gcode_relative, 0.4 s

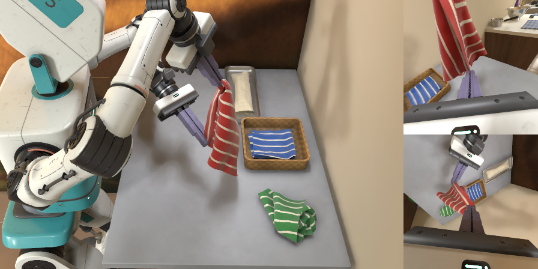R 474 -55 384, 43 24 -87, 53 71 46, 2. L 451 -37 163, 54 -69 -48, -79 -61 0, 2. Base. Camera 357 -829 938, 8 72 -68, 99 -10 0

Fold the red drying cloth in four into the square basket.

T1 G91 G1 X-12.0 Y2.4 Z-0.8 A-0.9 B0.1 C3.0 S0.9
T2 G91 G1 X-8.3 Y29.7 Z6.1 A5.3 B-0.8 C-0.1 S0.1
